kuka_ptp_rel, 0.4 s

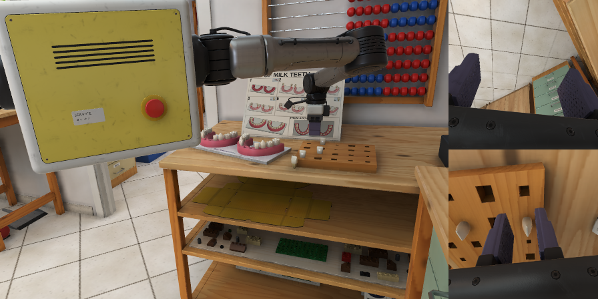R joints 88 103 -109 94 90 -70 118, 277 -685 858, 0 1 -100, 79 -61 -1, 29. L joints 108 20 -86 102 109 -96 84, 448 15 1140, 0 0 -100, 0 -100 0, 94. Torso joints 296. Base. Camera -673 17 1196, 89 -32 -32, -36 -93 -6

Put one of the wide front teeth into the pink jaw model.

R: PTP_REL {A1 -0.74, A2 0.51, A3 -0.87, A4 -1.68, A5 0.56, A6 1.73, A7 1.86}
L: PTP_REL {A1 0.00, A2 0.00, A3 0.01, A4 0.05, A5 0.03, A6 0.01, A7 0.06}
